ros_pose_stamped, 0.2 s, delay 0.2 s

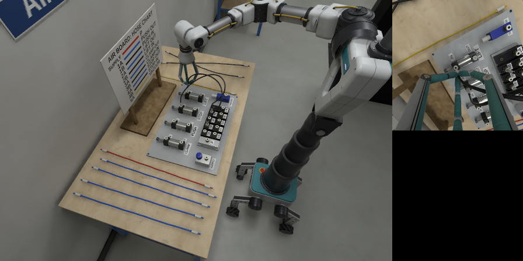R 649 -148 989, -1 0 -100, -54 84 0, 3, tips 0 -6 200, 8 4 200, -7 5 200. Base. Camera 331 692 1841, 17 -53 -83, -95 -30 -1
pose: {position: {x: 0.6494, y: -0.1476, z: 0.9891}, orientation: {x: 0.280, y: -0.960, z: -0.001, w: 0.003}}
gripper: {position: 0.0031}
thumb: {thumb_x: 0.0000, thumb_y: -0.0062, thumb_z: 0.1995}
index: {index_x: 0.0083, index_y: 0.0041, index_z: 0.1998}
middle: {middle_x: -0.0070, middle_y: 0.0046, middle_z: 0.2004}
base: {forward: 0.0000, left: 0.0000, turn_left: 0.000}

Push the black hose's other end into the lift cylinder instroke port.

pose: {position: {x: 0.6492, y: -0.1470, z: 0.9798}, orientation: {x: 0.279, y: -0.960, z: 0.000, w: 0.000}}
gripper: {position: 0.0000}
thumb: {thumb_x: 0.0000, thumb_y: 0.0003, thumb_z: 0.1975}
index: {index_x: -0.0007, index_y: -0.0009, index_z: 0.1968}
middle: {middle_x: 0.0019, middle_y: -0.0014, middle_z: 0.1964}
base: {forward: 0.0000, left: -0.0001, turn_left: 0.000}
